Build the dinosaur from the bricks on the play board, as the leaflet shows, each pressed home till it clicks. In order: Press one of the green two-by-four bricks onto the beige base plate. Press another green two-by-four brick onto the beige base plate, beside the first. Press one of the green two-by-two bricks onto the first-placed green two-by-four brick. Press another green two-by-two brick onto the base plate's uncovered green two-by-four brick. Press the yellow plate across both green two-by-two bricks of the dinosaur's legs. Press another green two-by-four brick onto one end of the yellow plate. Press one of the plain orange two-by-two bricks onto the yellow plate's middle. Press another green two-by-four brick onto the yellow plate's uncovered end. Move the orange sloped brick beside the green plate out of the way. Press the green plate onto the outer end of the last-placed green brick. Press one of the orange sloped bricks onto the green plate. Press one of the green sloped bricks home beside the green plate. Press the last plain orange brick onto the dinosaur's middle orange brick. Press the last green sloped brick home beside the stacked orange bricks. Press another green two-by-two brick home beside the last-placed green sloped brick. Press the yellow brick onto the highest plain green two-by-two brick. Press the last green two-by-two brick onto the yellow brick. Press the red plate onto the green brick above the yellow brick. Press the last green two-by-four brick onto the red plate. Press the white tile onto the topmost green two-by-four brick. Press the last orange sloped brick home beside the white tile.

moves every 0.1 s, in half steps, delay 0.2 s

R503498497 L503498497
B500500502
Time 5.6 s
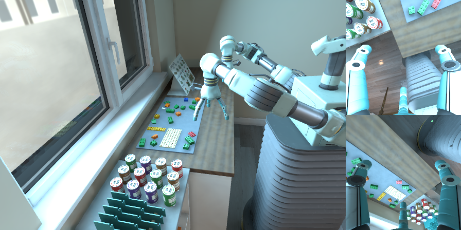C531 R574627547500600500494500400142t500418647i571541647m429541647e624592590 L539625466500600500506500600142t500582647i571459647m429459647e572574403

B500499509
B501497518
B502496527
B502495536
B502494545
R503496497 B503492553
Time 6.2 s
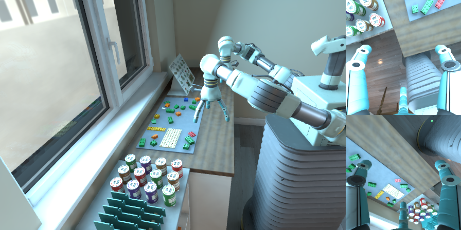C531 R570627544500600500498500400142t500418647i571541647m429541647e618592589 L538625461500600500502500600142t500582647i571459647m429459647e573574400

B504492560
B504491567
B504490573
B505489578
B505489582
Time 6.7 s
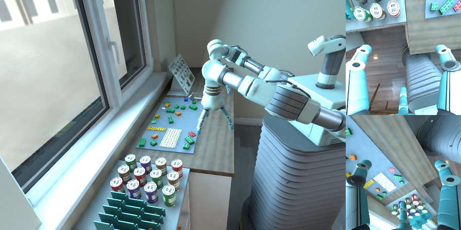C531 R553627528500600500517500402142t500418647i571541647m429541647e592592581 L538625441501600500483500598142t500582647i571459647m429459647e584574387

B505488585
B505488587
B506488589
B506488589
B505488588
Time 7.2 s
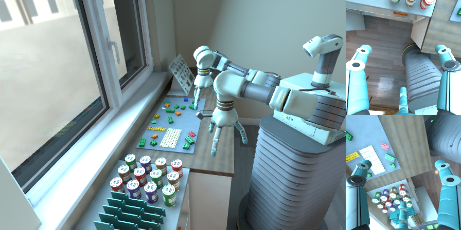C531 R534627498500600500545500411142t500418647i571541647m429541647e556592560 L544625410501600500455500589142t500582647i571459647m429459647e604574372

B505488585
B505488583
B505489579
B504490574
B504491568
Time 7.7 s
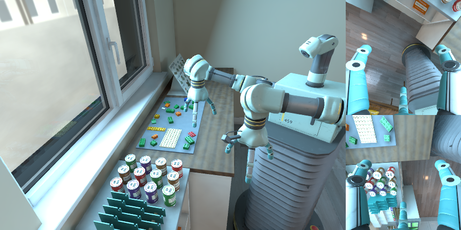C531 R524627462500600500570500428142t500418647i571541647m429541647e526592528 L561625382501600500430500572142t500582647i571459647m429459647e629574364

B504491562
B503492554
B502494546
B502495538
B502496529
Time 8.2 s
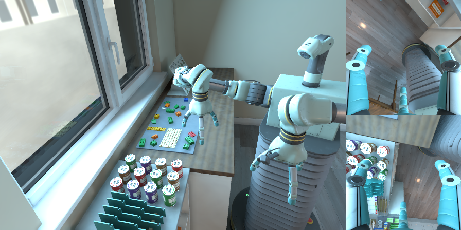C531 R524627434500600500584500446142t500418647i571541647m429541647e511592498 L578625364501600500416500554142t500582647i571459647m429459647e649574362

B501497520
B500499511
hold
hold
hold
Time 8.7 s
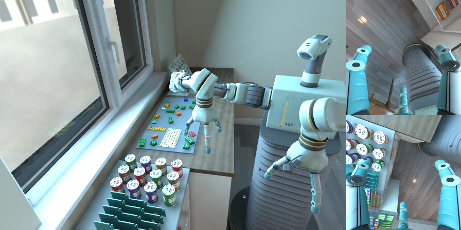C531 R526627422500600500589500455142t500418647i571541647m429541647e507592486 L587625358501600500411500545142t500582647i571459647m429459647e657574363

hold
R503504503t500501500i499500500m501500500
R502534510500498500500t500509500i492496500m508496500
R501568524500494500500t500512500i490494500m510494500
R499598551500486500500t500511500i491494500m509494500
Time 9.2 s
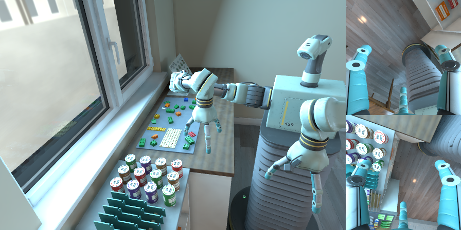C531 R526627423500600500589500455142t500419647i570540647m430540647e507592486 L587625358501600500411500545142t500582647i571459647m429459647e657574363

R498614576500478500500t500507499i491495499m509495499
R496618603500472500500t500506500i491495500m509495500
R494620621500466500500t500505500i491495500m509495500
R495620633500464500500t500506500i490494500m510494500
R495620638500462500500t500507500i490494500m510494500
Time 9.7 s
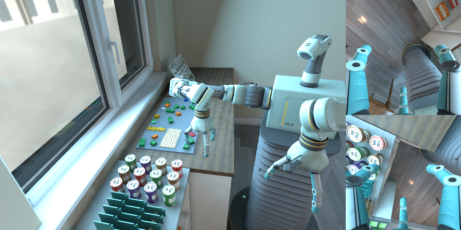C531 R525646434500600500594500465110t500435647i554531647m446531647e505603496 L587625358501600500411500545142t500582647i571459647m429459647e657574363

R494620640500462500500t500508500i490494500m510494500
R494614640500460500500t500508500i490494500m510494500
R494586640500460500500t500508500i491495500m509495500e585548652
R494550640500460500500t500508500i496497500m504497500e596540645
R494520640499460502500t500509500i497498500m503498500e606526636
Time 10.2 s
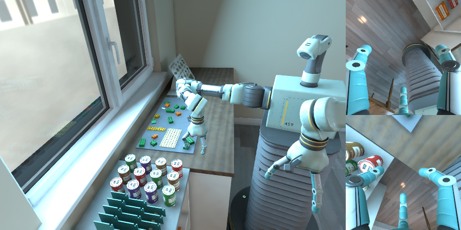C531 R523669459501600500599499489079t500446647i539522647m461522647e513616526 L587625358501600500411500545142t500582647i571459647m429459647e657574363

R494504640500462503500t500502500i496498499m504498499e612516622
R494500640502460501500t500510498i485491496m515491496e617504613
R493498641502460501500t500505500i500501500m500501500
R491498640502460501500t500502500i503502501m497502501
R493496639500462500500t500500501i507504502m493504502
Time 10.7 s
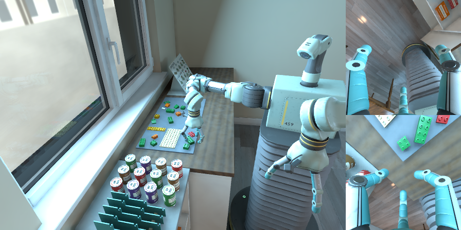C531 R521674485500600500599500514054t500459646i528516645m472516645e533622552 L587625358501600500411500545142t500582647i571459647m429459647e657574363

R492496630502464501500
R495498617500468500500e600472551
R495516591502474501500e575486535
R498536566500482500500e550506521 Le496504502
R500544538502488501500
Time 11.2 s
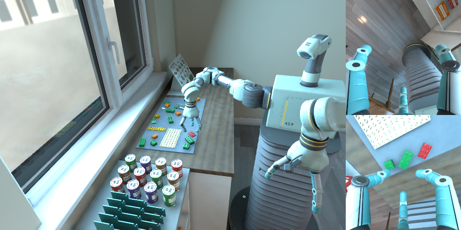C531 R519674510500600500593500537063t500460647i534520647m466520647e556617568 L587625358501600500411500545142t500582647i571459647m429459647e657574363

R500538518
R502524507
hold
hold
hold
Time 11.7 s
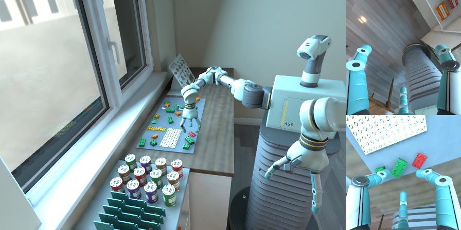C531 R519681516500600500590500543064t500460647i534520647m466520647e563618571 L587625358501600500411500545142t500582647i571459647m429459647e657574363

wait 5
R504494501
hold
hold
hold
hold
R499496492
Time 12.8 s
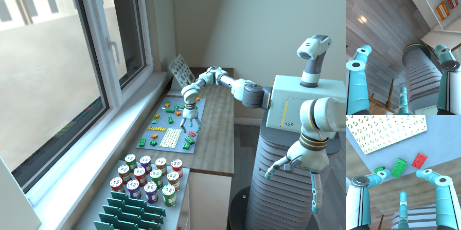C531 R519681516500600500590500543064t500460647i534520647m466520647e563619571 L587625358501600500411500545142t500582647i571459647m429459647e657574363

R497498485500498500500
R497510485
R499524489
R501534496
R503542500e495528496
R502554501
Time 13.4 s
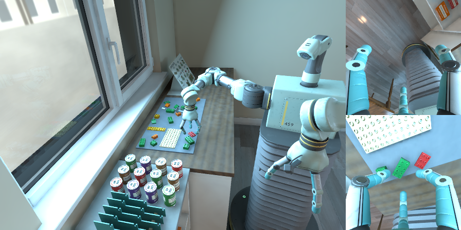C531 R518683514500600500590500544064t500460647i534520647m466520647e561619570 L587625358501600500411500545142t500582647i571459647m429459647e657574363

R502568501
R502570501
R503562500
R503544500
R503528500
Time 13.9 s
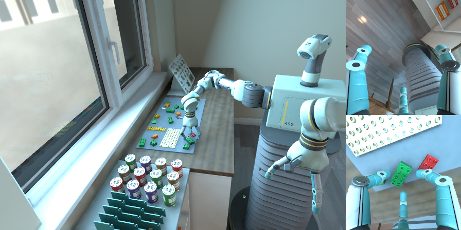C531 R518694514500600500590500544064t500460647i534520647m466520647e560625570 L587625358501600500411500545142t500582647i571459647m429459647e657574363

R503516503
R502506501
hold
hold
Ri501501500
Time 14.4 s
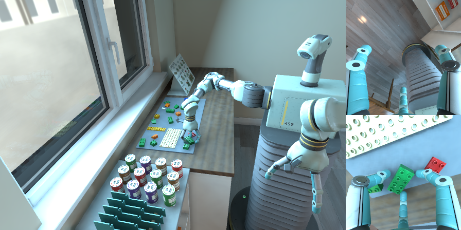C531 R518699514500600500590500544063t500460647i534519647m466520647e560627569 L587625358501600500411500545142t500582647i571459647m429459647e657574363

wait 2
R504490501i501501500
R504484501t500505500i497499500m504498500e503500503
Rt500512500i490494500m511494500
R503486500t500512500i490494500m511494500
Rt500513500i490494500m511493500
Rt500501500i496498500m501499500
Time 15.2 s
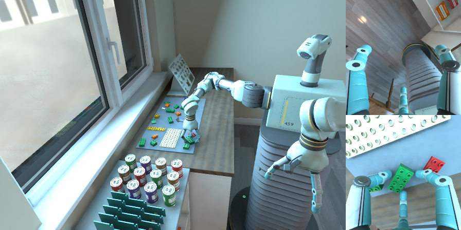C531 R518698514500600500590500544055t500465647i531518647m470518647e560627569 L587625358501600500411500545142t500582647i571459647m429459647e657574363

R502496501i495497500
Ri495496500
Rt500504499i499498499m502498499
Rt500514496i489492494m515491494
Rt500523490i478486486m526484486
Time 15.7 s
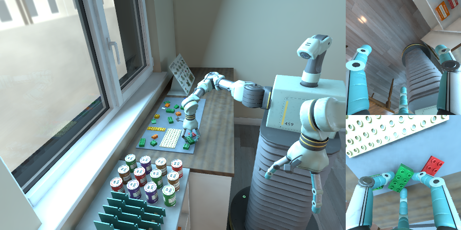C531 R518697514500600500590500544041t500469647i522514647m475515647e560627569 L587625358501600500411500545142t500582647i571459647m429459647e657574363

Rt500529486i472481481m530480481
Rt500530485i481482486m519482486
Rt500528486i492482492m507481492
Rt500527487i495482494m504481494
Ri497481494m502481494
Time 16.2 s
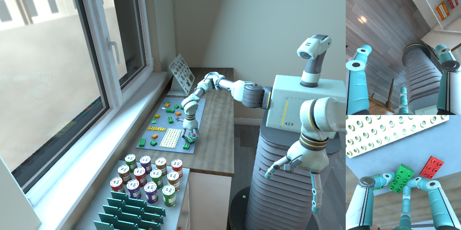C531 R518697514500600500590500544022t500471647i506513640m494513641e560627569 L587625358501600500411500545142t500582647i571459647m429459647e657574363

Rt500526488i498481495m501481495
Rt500525489i491486492m510486491
R502496501t500524489
R500484503500498500500i492487492m509486491
R495468506499494502500t500524490m508486492
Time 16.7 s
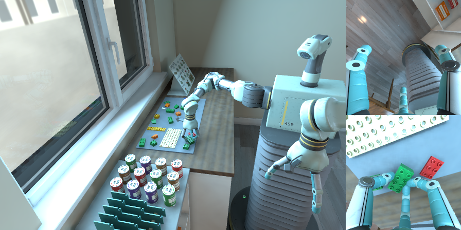C531 R518697514500600500590500544022t500471647i507512641m493512642e560627569 L587625358501600500411500545142t500582647i571459647m429459647e657574363

R478444521497478500500i492487493
R458428538496460502500m509486492e503450505
R430434564493436502500e502446504
R407450582492416504500e494450501
R393472596492406506500e484456495 Le496500502
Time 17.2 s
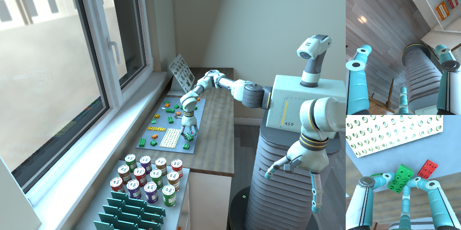C531 R515692516500600499586500551022t500471647i506513641m494513641e561622570 L587625358501600500411500545142t500582647i571459647m429459647e657574363

R390490596492402509500e475470490
R406512583492416509500
R427532564494434508500
R456542541498458506500
R478542524499476504500
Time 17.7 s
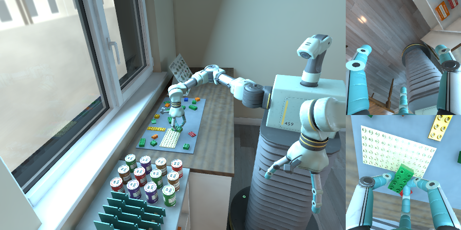C531 R497686532499600494546506589022t500471647i506513641m494513641e558615569 L587625358501600500411500545142t500582647i571459647m429459647e657574363

R494530511
hold
hold
hold
hold
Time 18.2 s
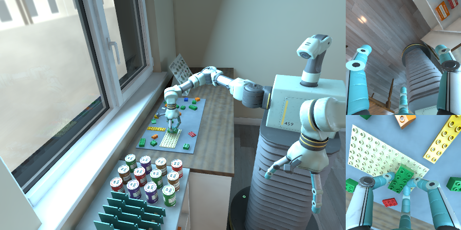C531 R491694537498600492528508596022t500471647i506513641m494513641e555617568 L587625358501600500411500545142t500582647i571459647m429459647e657574363

hold
R502496501
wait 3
R498498490502498501500
R495500483503496500500
R495502481
R497502487
R499504494
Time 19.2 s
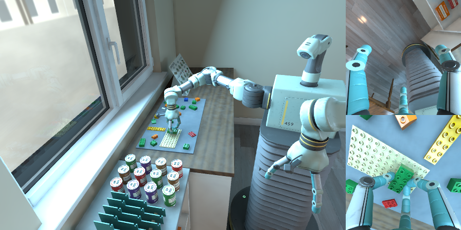C531 R490694536498600492528508596022t500471647i506513641m494513641e555617567 L587625358501600500411500545142t500582647i571459647m429459647e657574363

R503504500
R503508500
R502510501
R502510501
R502510501
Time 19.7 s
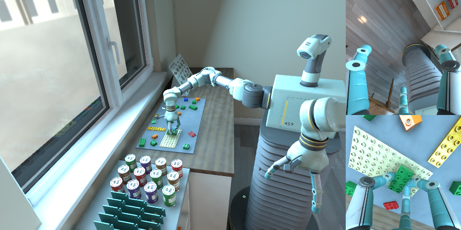C531 R490695534498600493526507596022t500471647i506513641m494513641e553618567 L587625358501600500411500545142t500582647i571459647m429459647e657574363

R502512501
R502516501
R502518501e497520497
R502522501e497520497
R502526501
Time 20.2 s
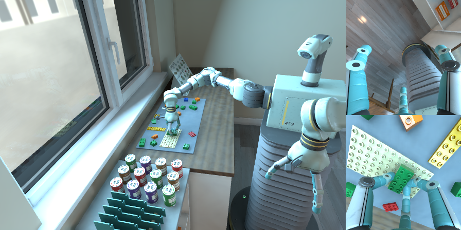C531 R490696534498600493526507596022t500471647i506513641m494513641e553618566 L587625358500600500411500545142t500582647i571459647m429459647e657574363

R502528501t500524490i492486493m509485492
hold
Rt500525489i491485491m510484491
Ri490484491
Rm511483490
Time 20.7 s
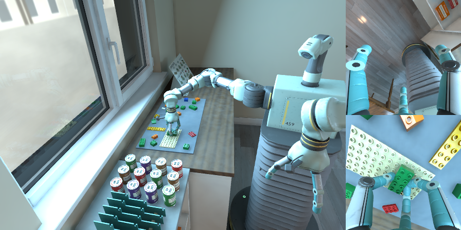C531 R490697534497600492526508596022t500472646i506513641m494513641e553620566 L587625358500600500411500545142t500582647i571459647m429459647e656574363

Rt500526488i489483490m512483489
Rt500527488i488483490m512482489
Ri488483489
hold
Rm513482488
hold
R503520503t500526488i487485490m513484489
R503510503t500519492i494488495m507488494
R503500503t500505498i509497503m491497502
R502494504t500495501i520504506m479504506
R503490503t500497501i520503506m480503506
R503490503t500492501i525506505m475506505
